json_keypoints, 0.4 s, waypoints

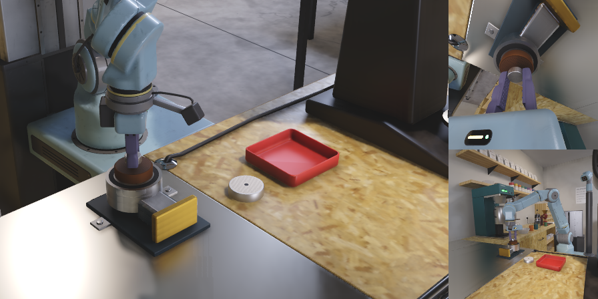R 486 -268 1020, 0 0 -100, 74 -67 0, 23. Camera 1244 -851 1597, -60 62 -51, 70 71 3
{"arm": {"points": [485.9, -267.6, 1139.9, 470.0, -253.4, 1019.8, 501.8, -282.4, 1019.9]}}

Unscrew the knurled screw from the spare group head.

{"arm": {"points": [489.7, -258.4, 1139.9, 472.6, -260.8, 1020.0, 505.6, -255.6, 1019.8]}}
